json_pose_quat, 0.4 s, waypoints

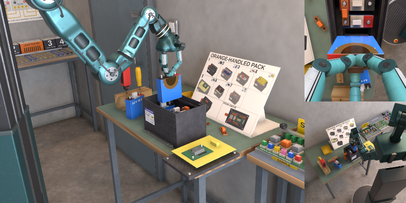R 494 152 266, 1 1 -100, -100 7 -1, 6, tips 0 -6 151, 5 3 151, -18 11 152. Base. Camera 290 -1121 630, 9 93 -35, 99 -12 -7
{"arm": {"position": [0.494, 0.152, 0.266], "rotation": [0.005, -0.683, 0.730, -0.001], "gripper": 0.006, "thumb": [0.000, -0.006, 0.151], "index": [0.005, 0.003, 0.151], "middle": [-0.018, 0.011, 0.152]}, "base": [0.000, 0.000, 0.000]}

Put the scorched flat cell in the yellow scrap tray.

{"arm": {"position": [0.499, 0.171, 0.302], "rotation": [0.002, -0.671, 0.742, 0.001], "gripper": 0.035, "thumb": [0.000, 0.022, 0.130], "index": [-0.029, -0.017, 0.118], "middle": [0.019, -0.011, 0.122]}}
